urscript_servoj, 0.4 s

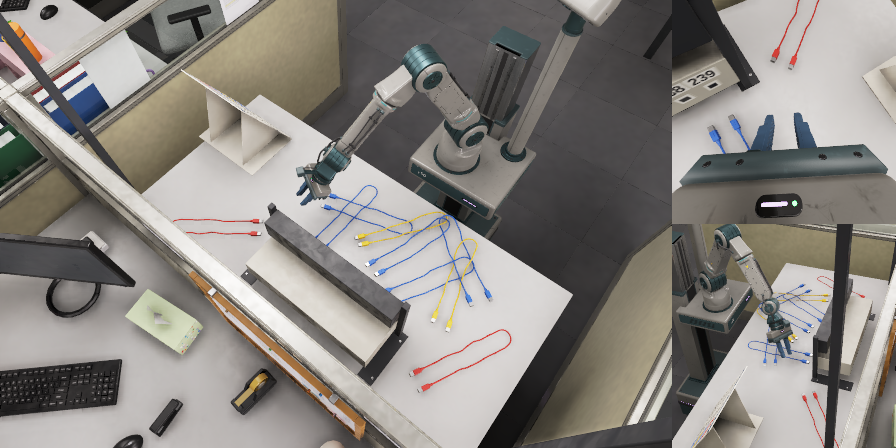R joints 28 26 1 113 -45 11 41, 559 -294 126, 42 -36 -83, -47 -87 14, 28. Torso joints 498. Base. Camera 1088 348 1431, -35 -33 -88, -63 77 -4
servoj([0.4973, 0.4556, 0.0161, 1.9778, -0.7919, 0.1874, 0.7127])
rq_move(191)
set_torso([0.498])
set_base([0.000, 0.000, 0.0000])

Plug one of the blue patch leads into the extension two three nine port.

servoj([0.8116, 0.5325, 0.4528, 1.9621, -0.7159, 0.1745, 0.3872])
set_base([0.000, 0.000, 0.0003])
